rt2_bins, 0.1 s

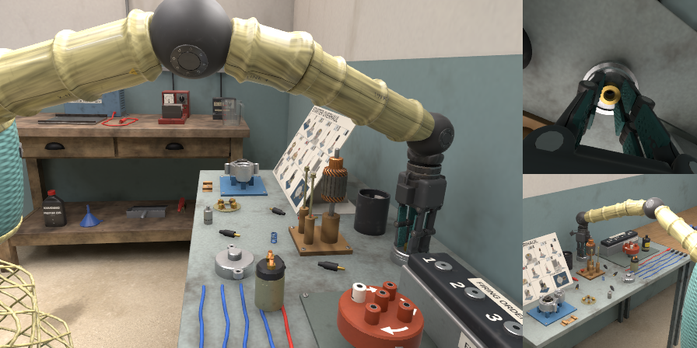R 890 -660 47, 0 0 -100, -20 -98 0, 24. Base. Camera 242 -1064 392, 52 81 -29, 85 -53 3

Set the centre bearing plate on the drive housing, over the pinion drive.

0 128 128 138 128 128 128 254 128 128 128
